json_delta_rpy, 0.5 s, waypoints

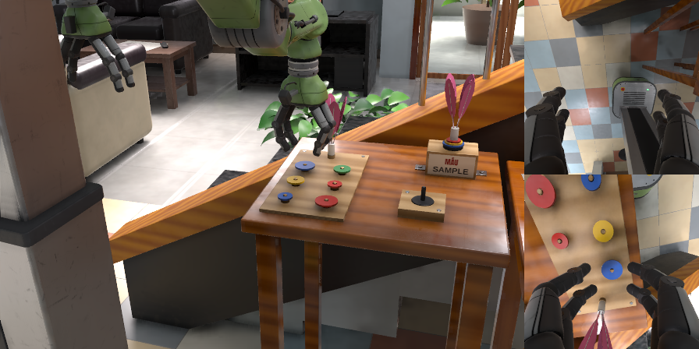R 534 -152 71, -1 0 -100, 9 100 0, 52, tips 18 -37 147, 18 31 147, -18 31 147, -18 -31 147. L 388 247 215, 0 0 -100, 0 -100 0, 126, tips 18 74 147, 18 -74 147, -18 -74 147, -18 74 147. Base. Camera -485 -525 498, 83 38 -42, 40 -91 -4

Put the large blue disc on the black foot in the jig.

{"right": {"position": {"x": 7.2, "y": 0.3, "z": -9.2}, "rotation": {"roll": 0.3, "pitch": -0.5, "yaw": -0.3}, "grip": 0.28, "thumb": {"thumb_x": 0.0, "thumb_y": 9.3, "thumb_z": -0.2}, "index": {"index_x": 0.0, "index_y": -3.5, "index_z": 0.0}, "middle": {"middle_x": 0.0, "middle_y": -3.5, "middle_z": 0.0}, "ring": {"ring_x": 0.0, "ring_y": 3.5, "ring_z": 0.0}}, "left": {"position": {"x": -0.7, "y": 0.0, "z": 0.3}}}
